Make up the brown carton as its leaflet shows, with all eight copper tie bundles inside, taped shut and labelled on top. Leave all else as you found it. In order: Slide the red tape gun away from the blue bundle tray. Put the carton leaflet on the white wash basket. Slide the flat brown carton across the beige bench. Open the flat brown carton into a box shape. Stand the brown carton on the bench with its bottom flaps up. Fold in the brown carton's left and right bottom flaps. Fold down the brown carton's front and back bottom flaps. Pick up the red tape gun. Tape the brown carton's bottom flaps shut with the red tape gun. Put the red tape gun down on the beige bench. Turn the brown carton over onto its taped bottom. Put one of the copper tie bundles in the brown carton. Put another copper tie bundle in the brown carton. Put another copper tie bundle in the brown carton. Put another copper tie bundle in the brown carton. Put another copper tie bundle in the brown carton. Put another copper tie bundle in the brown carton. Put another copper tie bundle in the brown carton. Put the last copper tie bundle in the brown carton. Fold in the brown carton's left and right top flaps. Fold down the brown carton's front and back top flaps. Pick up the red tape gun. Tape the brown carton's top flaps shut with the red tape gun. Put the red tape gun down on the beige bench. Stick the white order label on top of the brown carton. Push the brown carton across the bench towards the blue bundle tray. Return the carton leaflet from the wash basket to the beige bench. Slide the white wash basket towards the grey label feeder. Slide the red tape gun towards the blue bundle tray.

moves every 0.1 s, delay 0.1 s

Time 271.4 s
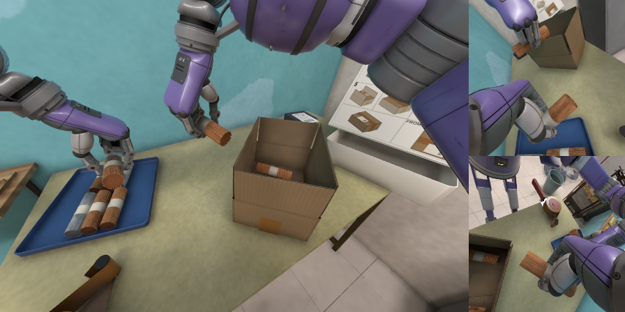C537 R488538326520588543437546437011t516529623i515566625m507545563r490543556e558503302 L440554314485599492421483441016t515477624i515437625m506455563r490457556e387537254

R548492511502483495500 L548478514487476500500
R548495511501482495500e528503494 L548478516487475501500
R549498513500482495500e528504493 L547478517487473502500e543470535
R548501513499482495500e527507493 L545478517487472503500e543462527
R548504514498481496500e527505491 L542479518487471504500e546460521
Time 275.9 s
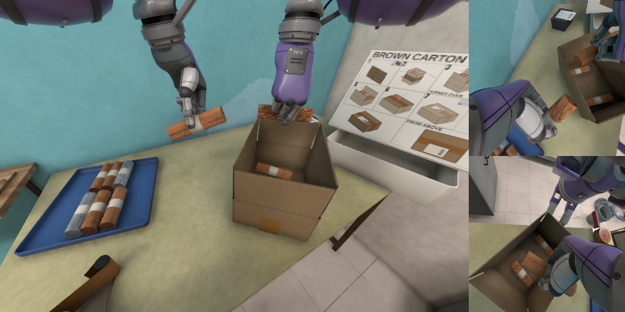C537 R530536338504585552485552416011t515530623i515566625m507545563r490543556e581491287 L480536325506586450485451414016t515477624i515437625m506455563r490457556e425491272

R499554502499501500500e512542518
R499552502e510536513
R500552500e507526508
R500552499e507522505
R500552499e504519505
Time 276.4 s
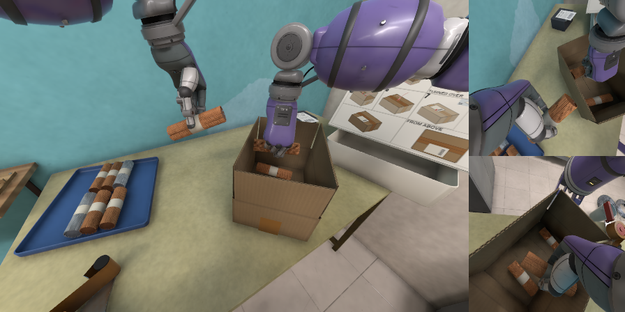C537 R529563339505585552485552416011t515530623i515566625m507545563r490543556e586506294 L480536325506586450485451414016t515477624i515437625m506455563r490457556e425491272

R500549499e501519506
R500546499e501518505
R500539499e501516504
R500530499
R500523499
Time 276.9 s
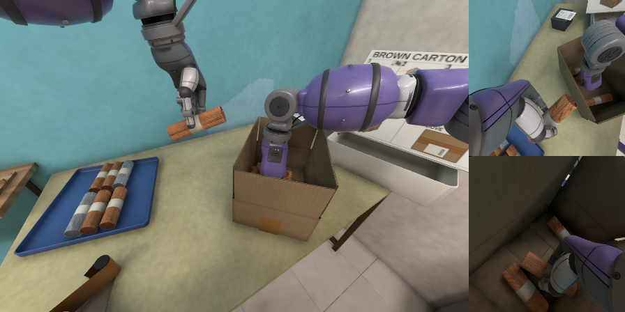C537 R529587339505585552485552416011t515530623i515566625m507545563r490543556e586516297 L480536325506586450485451414016t515477624i515437625m506455563r490457556e425491272

R500513499
hold
hold
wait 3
R501498500
hold
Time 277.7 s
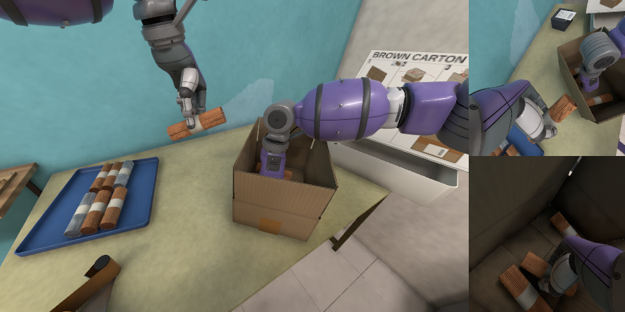C537 R529592339505586552485552416011t515530623i515566625m507545563r490543556e586519298 L480536325506586450485451414016t515477624i515437625m506455563r490457556e425491272

R501499500
hold
hold
R500500500t503526490i505473489
Rt501509498i502490498
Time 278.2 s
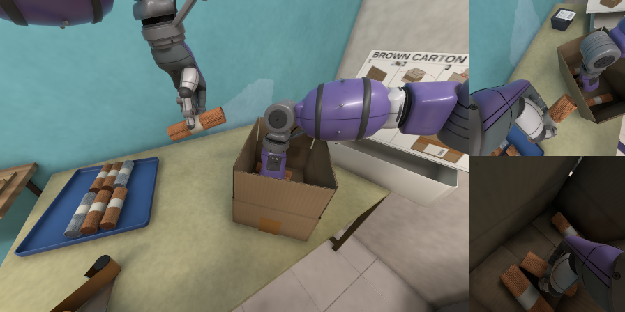C537 R529592339505586552485552416011t515530623i515566625m507545563r490543556e586520298 L480536325506586450485451414016t515477624i515437625m506455563r490457556e425491272

Rt500499500i499500500
Rt500499500i498501500
Rt500499500i499502500
Rt500499500i500502500 Lt504463486
Rt500494500i500506500m500500502r500499502
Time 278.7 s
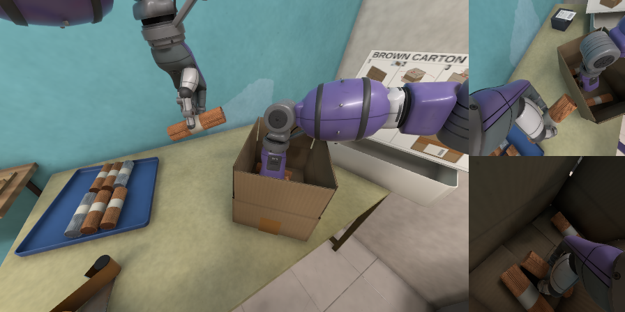C537 R529592339505585552485552416015t515526624i515568625m507545563r490543556e586520298 L480536325506586450485451414016t515477624i515437625m506455563r490457556e425491272

Rt500491500i500510500m500499506r500499505
Rt500492500i500511500r500498506
Rt500497500i500511500m499500506r500498506
Ri500510500m499500506r500499505
R501500499i499510500
